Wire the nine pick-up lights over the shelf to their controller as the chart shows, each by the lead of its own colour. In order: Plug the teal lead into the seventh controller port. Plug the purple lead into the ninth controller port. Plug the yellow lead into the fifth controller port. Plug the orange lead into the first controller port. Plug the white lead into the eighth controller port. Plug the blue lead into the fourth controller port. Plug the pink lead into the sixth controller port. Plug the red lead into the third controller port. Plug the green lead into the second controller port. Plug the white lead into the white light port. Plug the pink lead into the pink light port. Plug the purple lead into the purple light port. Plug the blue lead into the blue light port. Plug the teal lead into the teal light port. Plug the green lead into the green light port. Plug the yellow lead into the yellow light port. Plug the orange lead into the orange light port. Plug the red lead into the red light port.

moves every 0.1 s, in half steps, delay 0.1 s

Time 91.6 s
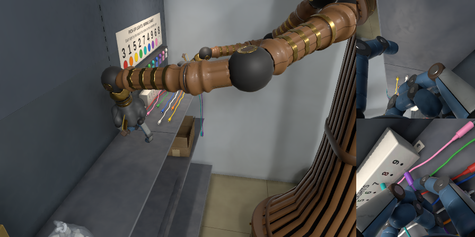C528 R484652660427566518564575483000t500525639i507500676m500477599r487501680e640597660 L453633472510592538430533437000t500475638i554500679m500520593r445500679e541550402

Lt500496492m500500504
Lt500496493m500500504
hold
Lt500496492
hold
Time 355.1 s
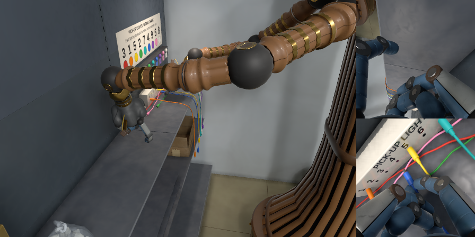C528 R475651617440578515577562485000t500527637i508500676m500476593r487500679e613596649 L453633472510592538430533437000t500472637i554500678m500521587r445500679e540548402

hold
hold
Lt500496492
hold
Lt500496491
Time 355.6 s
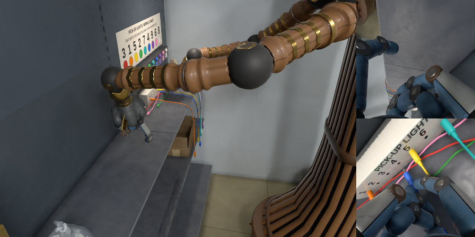C528 R474651617439578515577562485000t500528637i508500676m500476592r487500679e612596648 L453633472510592538430533437000t500472637i554500678m500521587r445500679e540548402

hold
hold
hold
Lt500496492
hold
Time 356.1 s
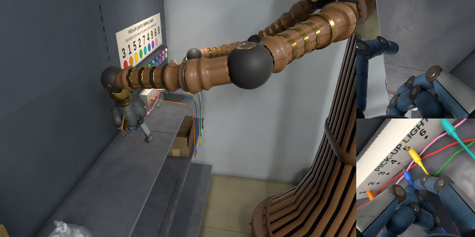C528 R474651617439578515577562485000t500527637i508500676m500476593r487500679e612596648 L453633472510592538430534437000t500472636i554500678m500521587r445500679e540548402

Lt500496491
hold
hold
hold
Lt500496492
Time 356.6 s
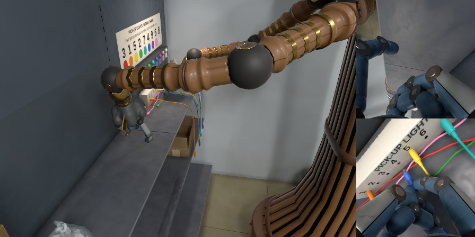C528 R474651617439578515577562485000t500527637i508500676m500476593r487500679e612596648 L453633472510592538430534437000t500472636i554500678m500521587r445500679e540548402

hold
Lt500496491
hold
hold
hold
